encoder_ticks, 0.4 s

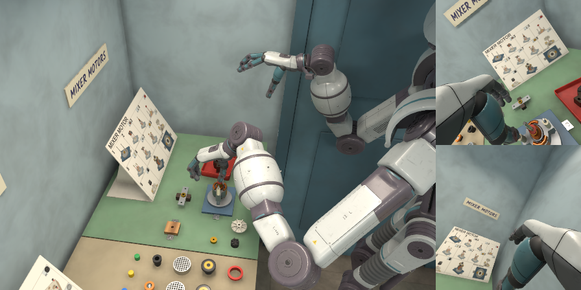R joints 39 6 -23 135 0 -89 24, 627 -8 423, 54 21 -81, 82 9 57, 119, tips 21 -14 152, 30 130 154, 6 130 154. L joints 40 47 -37 117 20 -92 64, 646 286 160, 3 4 -100, -92 -39 -4, 64, tips 21 -16 153, 34 -100 154, 9 -100 155. Torso joints 556. Base. Camera 86 1158 1156, 40 -66 -63, -85 -52 1
2489,2111,1787,3581,2052,1040,2317,119,21,-14,152,30,130,154,6,130,154,2506,2583,1623,3385,2279,999,2773,64,21,-16,153,34,-100,154,9,-100,155,556,0,0,2048

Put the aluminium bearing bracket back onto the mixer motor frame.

2491,2110,1788,3582,2053,1039,2317,119,21,-14,152,30,130,154,6,130,155,2545,2539,1608,3223,2287,1104,2719,73,21,-11,153,34,-105,154,9,-104,154,555,0,0,2048
